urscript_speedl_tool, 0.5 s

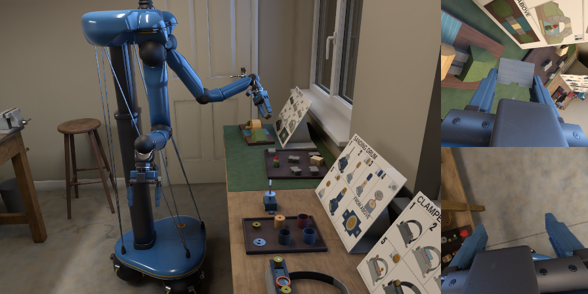R -314 684 1178, -4 91 -42, -100 0 8, 94. L 251 594 2025, 31 78 -54, 43 -62 -65, 53. Base. Camera 765, -1 37 93, 100 3 0

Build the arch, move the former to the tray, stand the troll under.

speedl(in_tool([0.000, 0.000, 0.000, 0.00, 0.00, 0.00]), a=5) # right
rq_move(0) # right
speedl(in_tool([0.040, -0.085, -0.108, 0.06, -0.14, -0.73]), a=5) # left
rq_move(136) # left
set_base([0.000, 0.000, 0.000])
